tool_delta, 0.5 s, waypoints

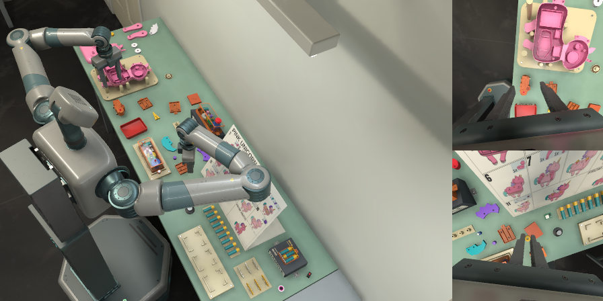R -90 1492 968, 0 100 0, -2 0 -100, 15. L -479 1453 1424, 0 100 0, 72 0 69, 68. Base. Camera 2421, 3 81 58, 100 -4 0

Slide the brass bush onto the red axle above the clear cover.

R349431503500499500486 L501500500 B500500500
